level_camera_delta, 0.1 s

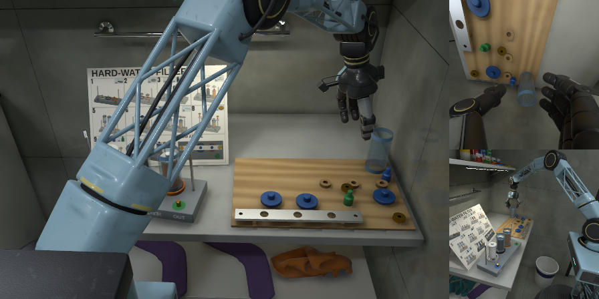R 350 602 960, 21 98 1, -4 0 100, 70, tips 0 -47 176, 30 45 178, 0 46 178, -30 45 178. Base. Camera 780, -2 58 82, 100 3 0

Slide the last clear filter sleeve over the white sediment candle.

R551506509501500499500t500499500i500500500m500500500r500500500 B500500500
